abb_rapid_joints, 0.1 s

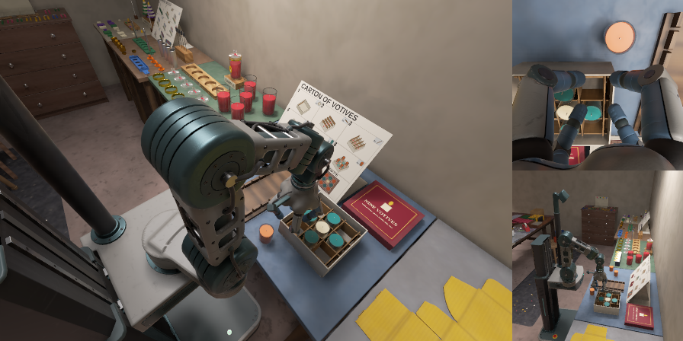R joints 74 -75 -8 136 0 52 -41, 357 -157 112, 2 0 -100, 75 66 1, 52, tips 0 -36 158, 36 0 158, 0 36 158, -35 0 158. Torso joints 542. Base. Camera 18 -337 694, 48 49 -73, 74 -67 4
MoveAbsJ [74.0,-74.6,-8.4,135.8,0.1,51.6,-40.7], vmax, fine, tool0;
g_MoveTo 52.1;
Set_thumb [0.0,-35.5,157.5];
Set_index [35.6,0.0,157.5];
Set_middle [0.0,35.6,157.8];
Set_ring [-35.5,0.0,157.6];
Set_torso [542.1];
Set_base [0.0,0.0,0.0];

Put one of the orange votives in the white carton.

MoveAbsJ [74.2,-80.6,-16.3,143.4,-0.3,52.6,-34.7], vmax, fine, tool0;
g_MoveTo 51.7;
Set_thumb [0.0,-35.4,157.6];
Set_index [35.4,0.0,157.6];
Set_middle [0.0,35.5,157.8];
Set_ring [-35.4,0.0,157.7];
